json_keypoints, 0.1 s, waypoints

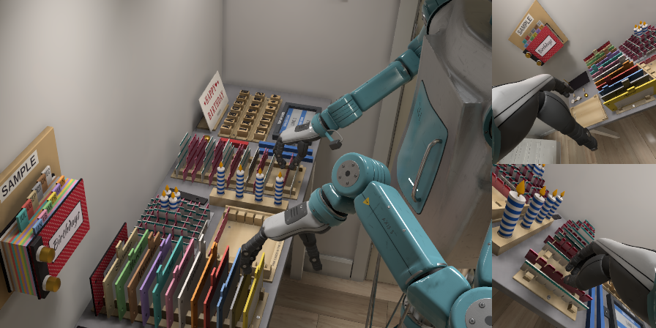R 332 -375 50, 13 -3 -99, 96 -25 14, 7, tips 15 36 125, 24 58 125, 7 58 125. L 390 230 267, 0 0 -100, -100 0 0, 96, tips 15 12 123, 21 -106 124, 4 -106 125. Base. Camera 480 1007 1016, -2 -82 -57, -100 0 3
{"right": {"points": [315.8, -371.5, 169.0, 318.6, -371.8, 48.3, 344.8, -378.6, 52.0], "thumb": [15.4, 35.7, 124.7], "index": [23.8, 57.8, 125.0], "middle": [6.7, 58.4, 125.2]}, "left": {"points": [390.4, 230.0, 386.6, 332.4, 230.0, 266.7, 448.4, 230.1, 266.6], "thumb": [15.2, 12.0, 123.1], "index": [21.2, -105.7, 124.2], "middle": [4.1, -106.2, 125.3]}, "base": [0.0, 0.0, 0.000]}

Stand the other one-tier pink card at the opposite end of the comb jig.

{"right": {"points": [315.5, -372.1, 154.9, 318.1, -371.0, 34.2, 344.4, -377.9, 37.8], "thumb": [15.4, 35.8, 124.7], "middle": [6.7, 58.4, 125.1]}, "base": [0.1, 0.6, 0.000]}
